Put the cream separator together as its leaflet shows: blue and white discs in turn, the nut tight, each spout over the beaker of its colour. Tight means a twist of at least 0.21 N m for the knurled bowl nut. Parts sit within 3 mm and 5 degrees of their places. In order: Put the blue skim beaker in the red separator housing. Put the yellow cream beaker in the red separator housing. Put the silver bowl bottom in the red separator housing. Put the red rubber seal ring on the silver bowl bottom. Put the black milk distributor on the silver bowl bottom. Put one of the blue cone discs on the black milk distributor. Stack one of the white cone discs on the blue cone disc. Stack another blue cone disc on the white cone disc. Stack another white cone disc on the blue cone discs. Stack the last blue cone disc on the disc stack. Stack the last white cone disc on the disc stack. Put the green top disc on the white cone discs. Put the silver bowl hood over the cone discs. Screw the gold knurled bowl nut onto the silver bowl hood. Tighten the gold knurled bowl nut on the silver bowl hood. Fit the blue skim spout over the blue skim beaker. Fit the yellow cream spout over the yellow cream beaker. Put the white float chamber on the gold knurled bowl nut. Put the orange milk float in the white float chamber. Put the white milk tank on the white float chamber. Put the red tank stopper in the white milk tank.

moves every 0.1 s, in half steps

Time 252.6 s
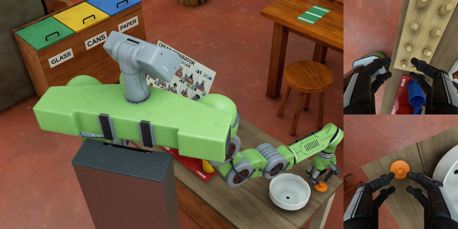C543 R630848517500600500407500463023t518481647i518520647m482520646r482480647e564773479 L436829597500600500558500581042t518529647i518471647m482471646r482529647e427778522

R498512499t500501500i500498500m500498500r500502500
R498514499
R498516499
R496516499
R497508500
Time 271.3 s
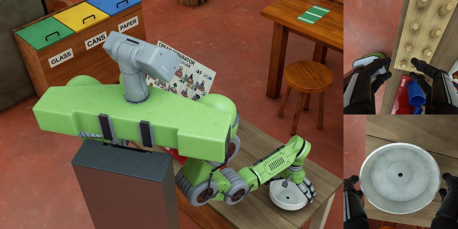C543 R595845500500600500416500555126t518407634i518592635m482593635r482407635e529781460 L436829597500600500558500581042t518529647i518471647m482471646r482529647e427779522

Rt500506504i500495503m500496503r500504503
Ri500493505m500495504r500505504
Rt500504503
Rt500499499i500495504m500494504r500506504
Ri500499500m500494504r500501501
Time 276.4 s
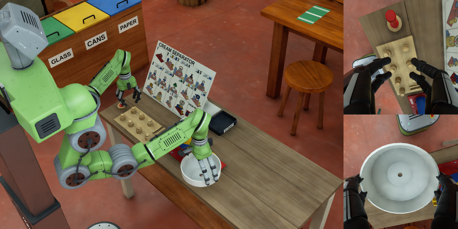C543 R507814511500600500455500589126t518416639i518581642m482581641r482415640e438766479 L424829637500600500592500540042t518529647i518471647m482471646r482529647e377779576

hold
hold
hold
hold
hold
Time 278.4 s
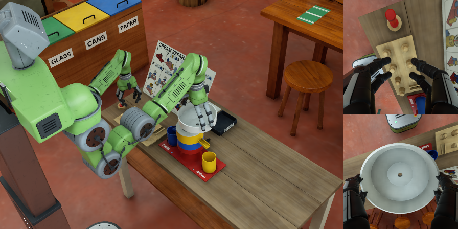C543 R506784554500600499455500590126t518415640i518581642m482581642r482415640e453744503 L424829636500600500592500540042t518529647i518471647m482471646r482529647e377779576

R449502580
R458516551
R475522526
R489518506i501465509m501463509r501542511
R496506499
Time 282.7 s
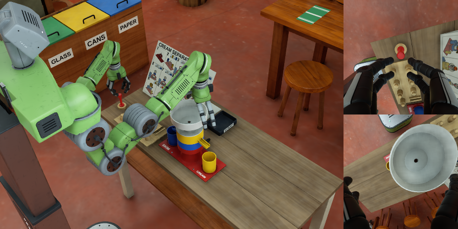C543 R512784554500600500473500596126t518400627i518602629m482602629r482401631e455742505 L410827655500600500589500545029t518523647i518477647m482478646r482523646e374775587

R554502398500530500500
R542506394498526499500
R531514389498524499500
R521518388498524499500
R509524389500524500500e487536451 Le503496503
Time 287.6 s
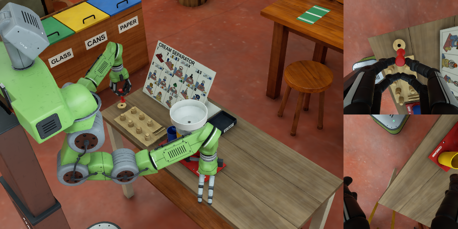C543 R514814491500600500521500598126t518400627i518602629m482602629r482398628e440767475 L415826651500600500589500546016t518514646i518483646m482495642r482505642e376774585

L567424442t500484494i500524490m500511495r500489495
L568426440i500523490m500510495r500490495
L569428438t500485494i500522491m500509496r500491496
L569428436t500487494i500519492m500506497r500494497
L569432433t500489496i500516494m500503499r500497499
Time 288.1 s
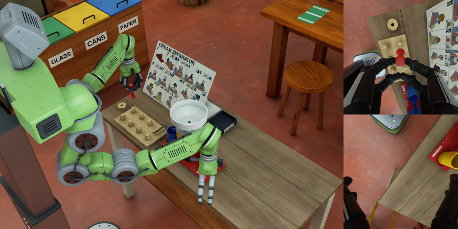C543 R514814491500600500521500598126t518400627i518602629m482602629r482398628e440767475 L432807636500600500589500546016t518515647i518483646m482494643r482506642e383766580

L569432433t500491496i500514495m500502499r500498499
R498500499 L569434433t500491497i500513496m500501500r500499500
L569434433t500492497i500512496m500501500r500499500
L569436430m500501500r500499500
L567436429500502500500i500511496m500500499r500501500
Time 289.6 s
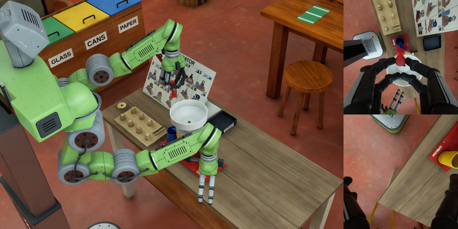C543 R514814491500600500521500598126t518400627i518602629m482602629r482398628e440767475 L486763579499600500589501545017t518515647i518482646m482494643r482507643e416725561

R497498500 L562480419
L556500427t500490496i500514495m500503499r500497499
L539530446
L523554467t500491497i500512496m500501500r500499500
Re503502500 L508572488t500492497i500511496m500499500r500501500e502550494
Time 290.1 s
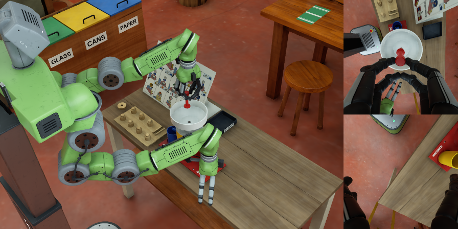C543 R514814491500600500521500598126t518400627i518602629m482602629r482398628e440767475 L499764563499600500589501545017t518515647i518482646m482494643r482507643e427726553

L498574499t500493497e493548499
Re503498500 L494564500i500509497m500498500r500501500
L496546502i500510497m500499500
L497524500t500490496i500513495m500503499r500497499
Lt500488495i500517493m500507497r500494497
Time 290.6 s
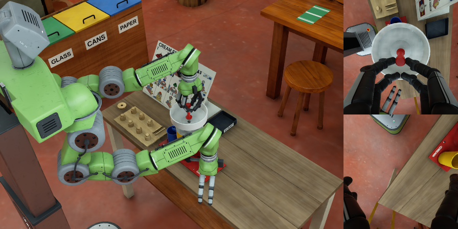C543 R514814491500600500521500598126t518400627i518602629m482602629r482398628e440767475 L500780562499600500589500545017t518515647i518482647m482492643r482508643e425735553

Lt500487495i500518493m500507497r500493497
Lt500488495
Lr500495498
Lt500489496i500516494m500504498
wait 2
Lm500503499r500497499
Lt500490496i499515495
L493498502i499514495m500502499r500498499
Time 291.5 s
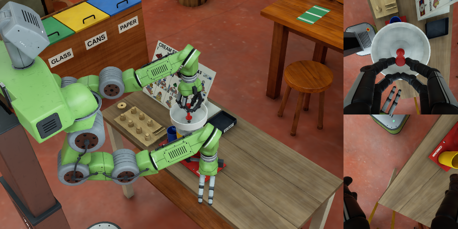C543 R514814491500600500521500598126t518400627i518602629m482602629r482398628e440767475 L500780562500600500589500545016t518515647i518483646m482494643r482507643e425736553

hold
Lt500491496i499513495m500502499r500499499
Li499513495
Li499514495r500498499
L497500500t500488496i499517494m500505498r500494498
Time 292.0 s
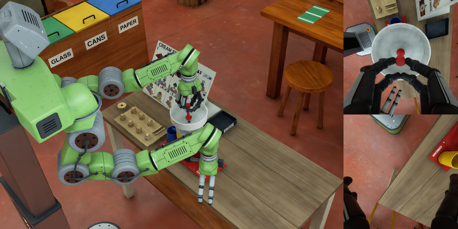C543 R514814491500600500521500598126t518400627i518602629m482602629r482398628e440767475 L500780563500600500589500545017t518515646i518482646m482494643r482507643e425736553

L497506500t500486495i499519492m500507497r500492497
L496512502i499520492m500508497
L496516502t500488495i499518493m500506497r500495498
L496516502t500490496i499515495m500503499r500497499
L497514500t500492497i499512496m500500499r500499500
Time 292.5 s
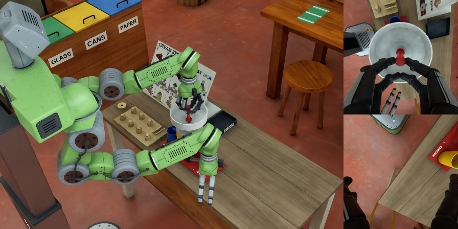C543 R514814491500600500521500598126t518400627i518602629m482602629r482398628e440767475 L500784563500600500589500545016t518515647i518482646m482494643r482506643e425738553

L497510500t500493497i499511496m500499500r500501500
Lt500494498i499510497m500498501r500502501
L496502499i499509497r500503501
Lt500492497i499511496m500501500r500500499
Li499511496r500500499
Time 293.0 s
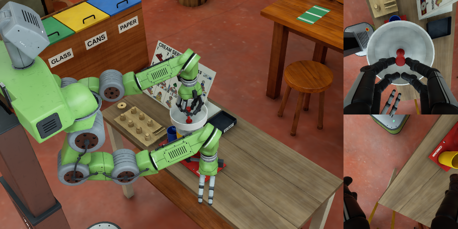C543 R514814491500600500521500598126t518400627i518602629m482602629r482398628e440767475 L500785563500600500589500545017t518515647i518482647m482492644r482508643e425739553

L496498502t500494498i499508498m500501500r500499500
Lt500498499i500503499m500499500r500501501
L496500502t500501500i500499500
Lt500502500i500499500m500498500r500502500
Lt500502500i500498500m500497500r500503500
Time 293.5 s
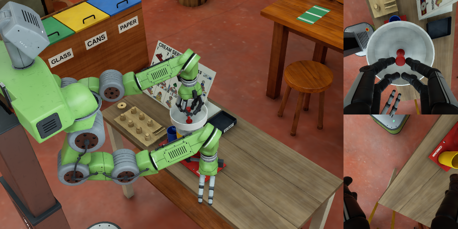C543 R514814491500600500521500598126t518400627i518602629m482602629r482398628e440767475 L500786563500600500589500545021t518517647i518480647m482491644r482509644e425739553

Lt500502500i500498500m500496501r500504501
L494494500t500505500i500495500m500492501r500507501
L488482508t500510500i500490500m500485502r500514502
L479472521t500514500i500485500m500480502r500519502
L459468544t500516500i500483500m500478502r500522502
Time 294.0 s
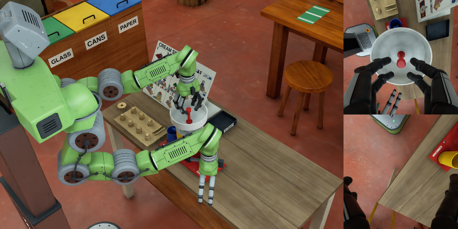C543 R514814491500600500521500598126t518400627i518602629m482602629r482398628e440767475 L497782566500600500589500545046t518530647i518468647m482474646r482526646e424738554

L439474564t500517499i500482499m500479501r500521501
L427482577t500515499i500484499m500482500r500518500
L422486583i500491500
L422490586i500497500
L422494586r500503500
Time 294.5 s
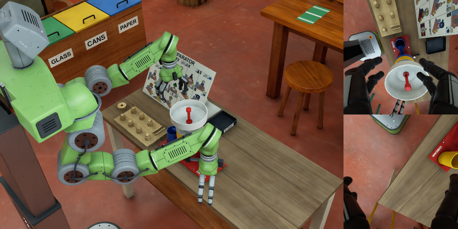C543 R514814491500600500521500598126t518400627i518602629m482602629r482398628e440767475 L479778586501600500589499545080t518548646i518452647m482453646r482547646e411739562

L422498583
L421500585
L422500586
Re502502501 L422500586e457490531
L422500583
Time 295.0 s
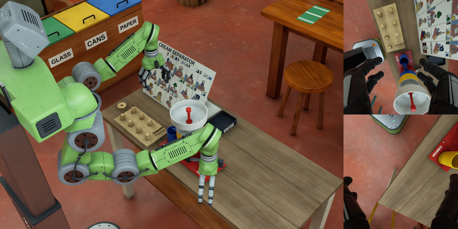C543 R514814491500600500521500598126t518400627i518602629m482602629r482398628e440767475 L460778607500600500589500545080t518548646i518452647m482452646r482548647e398739570

L422502583
L427504577
L437504570
L453502551
L467502535
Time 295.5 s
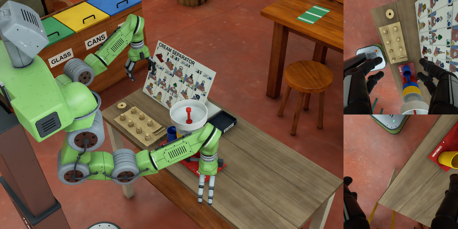C543 R514814491500600500521500598126t518400627i518602629m482602629r482398628e440767475 L446779624500600500589500545080t518548646i518452647m482452646r482548647e389739576

L483500517
hold
hold
hold
hold
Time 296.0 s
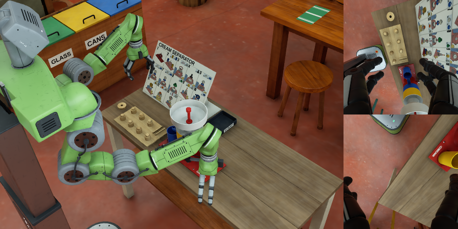C543 R514814491500600500521500598126t518400627i518602629m482602629r482398628e440767475 L444779626500600500589500545080t518548646i518452647m482452646r482548647e389739577

hold
hold
hold
hold
hold
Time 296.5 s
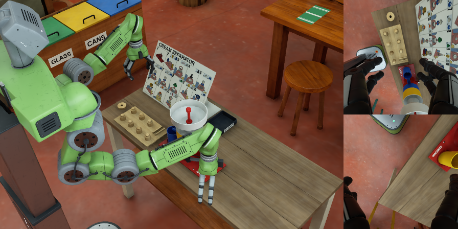C543 R514814491500600500521500598126t518400627i518602629m482602629r482398628e440767475 L444779626500600500589500545080t518548646i518452647m482452646r482548647e389739577

hold
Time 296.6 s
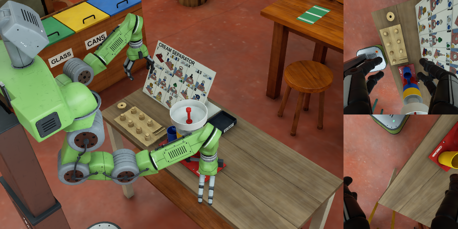C543 R514814491500600500521500598126t518400627i518602629m482602629r482398628e440767475 L444779626500600500589500545080t518548646i518452647m482452646r482548647e389739577

L498500499
hold
L498498499
done
